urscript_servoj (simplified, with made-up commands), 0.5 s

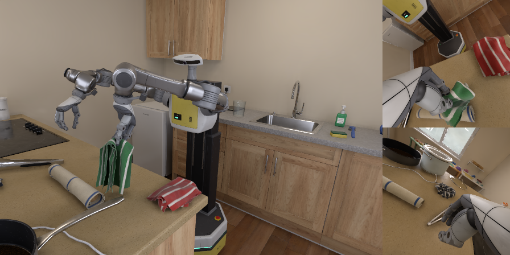R joints 95 59 -78 79 -101 67 -130, 749 -198 1075, 1 5 -100, 100 -9 1, 21, tips 15 32 134, 25 70 135, 6 69 136, -12 70 131. L joints 95 46 -65 62 107 -99 -119, 779 231 1111, 53 4 -85, 76 42 49, 1, tips 17 -41 134, 24 -58 136, 7 -59 135, -11 -52 131. Torso joints 664. Base. Camera 1231 890 1400, -77 -58 -28, -61 79 4
right: servoj([1.6575, 1.0369, -1.3686, 1.3800, -1.7715, 1.1638, -2.2661])
right: rq_move(202)
right: set_thumb([0.015, 0.032, 0.134])
right: set_index([0.025, 0.070, 0.135])
right: set_middle([0.006, 0.069, 0.136])
right: set_ring([-0.012, 0.070, 0.131])
left: servoj([1.6569, 0.8042, -1.1423, 1.0775, 1.8721, -1.7285, -2.0704])
left: rq_move(253)
left: set_thumb([0.017, -0.041, 0.134])
left: set_index([0.024, -0.058, 0.136])
left: set_middle([0.007, -0.059, 0.135])
left: set_ring([-0.011, -0.052, 0.131])
set_torso([0.664])
set_base([0.000, 0.000, 0.0000])

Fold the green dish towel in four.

right: set_thumb([0.016, 0.031, 0.135])
right: set_index([0.024, 0.070, 0.135])
left: servoj([1.6567, 0.7985, -1.1903, 1.1759, 1.7412, -1.7587, -2.3113])
left: rq_move(255)
left: set_thumb([0.018, -0.055, 0.129])
left: set_index([0.023, -0.049, 0.133])
left: set_middle([0.006, -0.054, 0.133])
left: set_ring([-0.011, -0.053, 0.131])
